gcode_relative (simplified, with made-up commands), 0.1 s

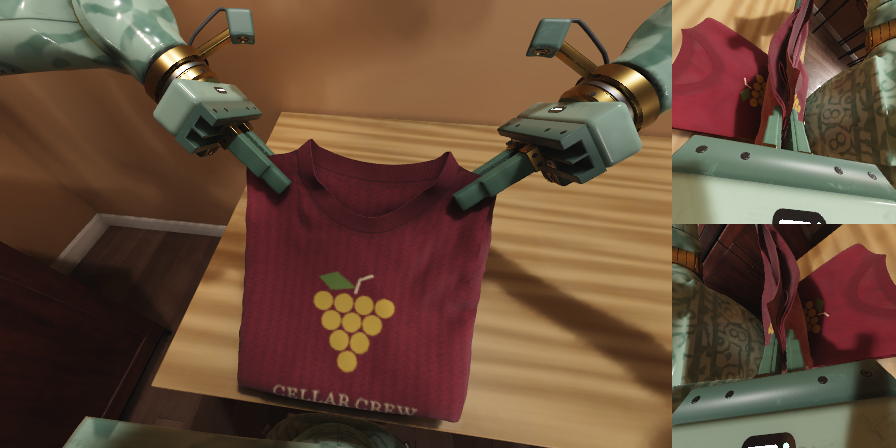R 410 -116 228, -30 74 -61, 89 -2 -46, 8. L 416 96 227, -33 -72 -61, -89 2 45, 8. Base. Head 6 53. Camera 198 7 435, 60 6 -80, 10 -99 0

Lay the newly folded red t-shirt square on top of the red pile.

T1 G91 G1 X7.1 Y-0.1 Z-4.0 A0.0 B1.0 C0.0 S7.9
T2 G91 G1 X7.2 Y-0.3 Z-4.2 A0.2 B1.0 C0.0 S7.4
